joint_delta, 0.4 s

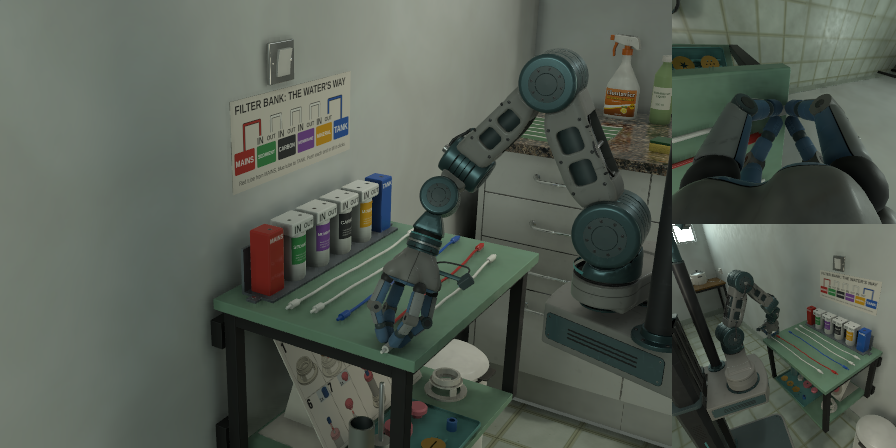R joints -94 72 19 130 -29 20 -30, 295 428 25, -5 47 -88, 45 80 40, 12, tips 0 -16 157, 15 0 158, 0 15 158, -16 0 157. Torso joints 528. Camera -655 1367 719, 72 -61 -34, -65 -76 1

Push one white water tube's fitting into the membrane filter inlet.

R463396549413579517620501t500500500i500500500m500500500r500500500
